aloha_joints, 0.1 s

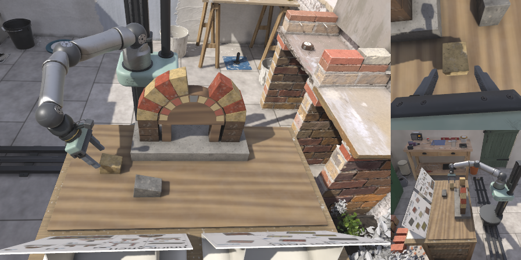R joints 44 81 82 57 -49 82 -80, 698 -79 83, 1 50 -87, 100 -1 0, 72. Torso joints 497. Base. Camera 1344 181 858, -71 9 -70, 6 100 7
[0.762, 1.416, 1.431, 0.998, -0.856, 1.429, -1.390, 0.65, 0.497, 0.000, 0.000, 0.000]

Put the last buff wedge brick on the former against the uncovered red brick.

[0.760, 1.453, 1.429, 1.039, -0.890, 1.380, -1.364, 0.65, 0.498, 0.000, 0.000, 0.000]
